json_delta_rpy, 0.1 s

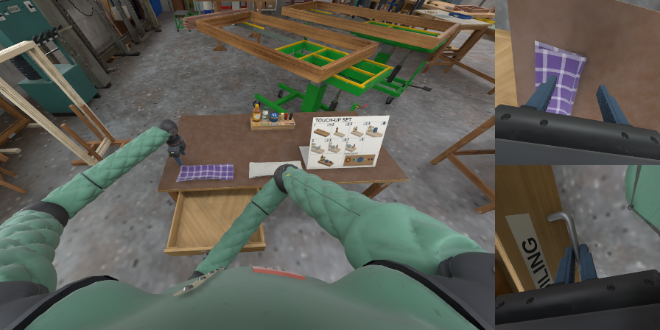R 273 136 738, 47 -15 -87, -88 -1 -48, 10. L 758 340 933, 0 0 -100, 100 -2 0, 65. Base. Head -3 52. Camera 139 2 1641, 62 -3 -79, -5 -100 0

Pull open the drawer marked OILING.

{"right": {"grip": 0.29}}
